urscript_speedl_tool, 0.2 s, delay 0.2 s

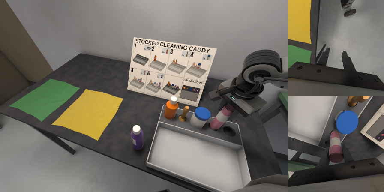R 306 357 247, 18 98 7, -37 0 93, 35. L -422 289 94, 0 100 0, -33 0 -95, 40. Base. Camera 512, 0 73 68, 100 0 0

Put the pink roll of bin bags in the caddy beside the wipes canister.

speedl(in_tool([0.014, -0.005, 0.059, 0.00, 0.00, 0.00]), a=5) # right
rq_move(179) # right
speedl(in_tool([0.000, 0.000, 0.000, 0.00, 0.00, 0.00]), a=5) # left
rq_move(163) # left
set_base([0.000, 0.000, 0.00])
